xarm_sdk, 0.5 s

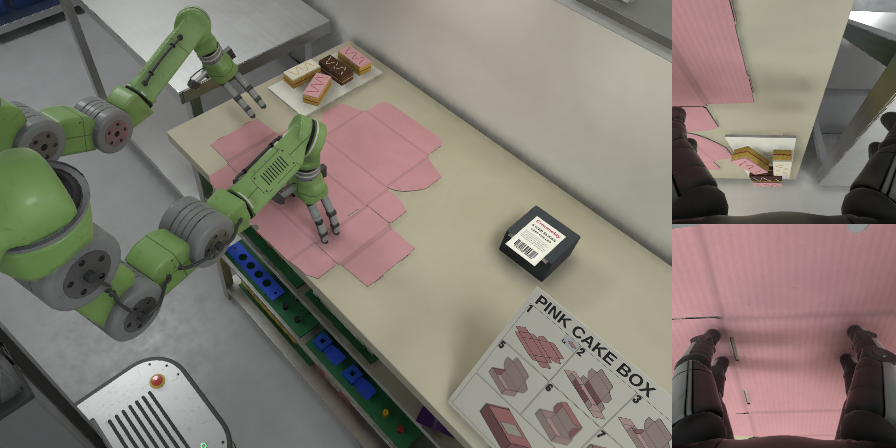R 589 -69 894, 2 0 -100, -2 100 0, 126, tips 18 -77 145, 18 76 146, -18 75 146, -18 -76 146. L 677 335 949, 34 0 -94, 0 100 0, 126, tips 18 101 127, 18 -102 129, -18 -102 129, -18 102 129. Base. Camera 64 -734 1958, 41 45 -79, 75 -66 2
right.set_servo_cartesian([589.0, -69.5, 893.6, 180.0, 0.9, -178.7])
right.set_gripper_position(850)
right.move_thumb(17.8, -76.7, 145.4)
right.move_index(18.4, 76.2, 145.5)
right.move_middle(-18.4, 75.4, 146.1)
right.move_ring(-18.4, -75.8, 145.7)
left.set_servo_cartesian([676.9, 334.9, 949.3, -180.0, 19.9, 179.8])
left.set_gripper_position(850)
left.move_thumb(18.4, 100.5, 127.3)
left.move_index(18.4, -102.0, 128.7)
left.move_middle(-18.4, -102.0, 128.7)
left.move_ring(-18.4, 102.0, 128.7)
base.move(0.0, 0.0, 0.0)

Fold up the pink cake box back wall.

right.set_servo_cartesian([523.6, -66.5, 883.2, 179.9, 0.1, -179.6])
right.set_gripper_position(822)
right.move_thumb(18.7, -69.8, 148.0)
right.move_index(18.4, 70.5, 147.8)
right.move_middle(-18.4, 68.7, 148.4)
right.move_ring(-18.4, -71.1, 147.1)
left.set_servo_cartesian([675.4, 335.0, 950.9, -180.0, 20.0, 179.8])
left.move_thumb(18.4, 101.5, 126.4)
left.move_index(18.4, -102.8, 128.0)
left.move_middle(-18.4, -102.8, 128.0)
left.move_ring(-18.4, 102.8, 128.0)
base.move(-0.3, -0.1, 0.0)
